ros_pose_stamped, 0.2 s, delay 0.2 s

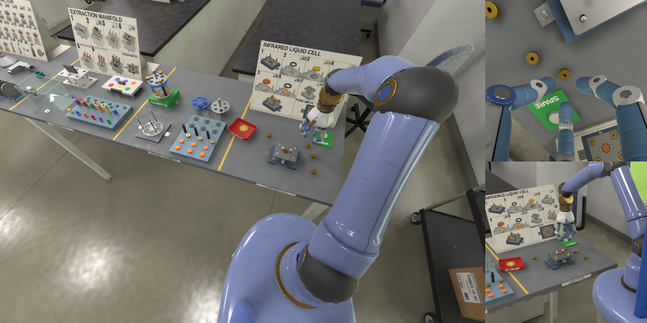R 561 -22 82, -1 1 -100, 90 43 -1, 27, tips 0 -22 146, 18 11 147, -19 11 147. Base. Camera 8 164 701, 52 10 -85, 18 -98 0
pose: {position: {x: 0.5612, y: -0.0222, z: 0.0824}, orientation: {x: -0.535, y: -0.845, z: 0.001, w: 0.006}}
gripper: {position: 0.0269}
thumb: {thumb_x: 0.0000, thumb_y: -0.0218, thumb_z: 0.1463}
index: {index_x: 0.0182, index_y: 0.0105, index_z: 0.1466}
middle: {middle_x: -0.0188, middle_y: 0.0105, middle_z: 0.1467}
base: {forward: 0.0000, left: 0.0000, turn_left: 0.000}

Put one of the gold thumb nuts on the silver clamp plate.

pose: {position: {x: 0.5649, y: -0.0293, z: 0.0536}, orientation: {x: -0.471, y: -0.882, z: -0.002, w: 0.003}}
gripper: {position: 0.0272}
thumb: {thumb_x: 0.0000, thumb_y: -0.0216, thumb_z: 0.1471}
index: {index_x: 0.0185, index_y: 0.0106, index_z: 0.1468}
middle: {middle_x: -0.0191, middle_y: 0.0107, middle_z: 0.1468}
base: {forward: 0.0002, left: 0.0001, turn_left: 0.000}
